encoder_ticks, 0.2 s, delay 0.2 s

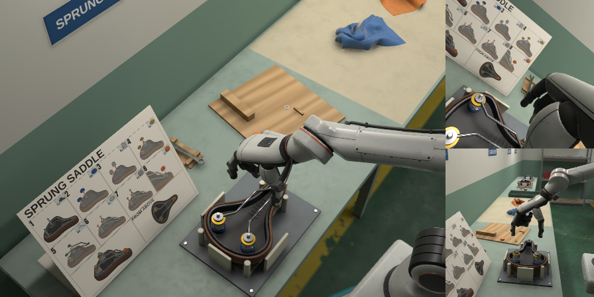R joints -20 -20 126 -26 46 12, 490 145 169, -1 0 -100, 100 8 -1, 74, tips 22 3 177, 22 134 178, 9 62 106, -14 57 94, -30 55 84. Torso joints 371. Base. Camera 9 748 1256, 44 -45 -77, -72 -70 -1
1816,1822,3481,1747,2570,2187,74,22,3,177,22,134,178,9,62,106,-14,57,94,-30,55,84,371,0,0,2048

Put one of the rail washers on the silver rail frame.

1907,1848,3480,1770,2526,2170,48,22,18,177,22,114,178,9,62,106,-14,57,94,-30,55,84,371,0,0,2048
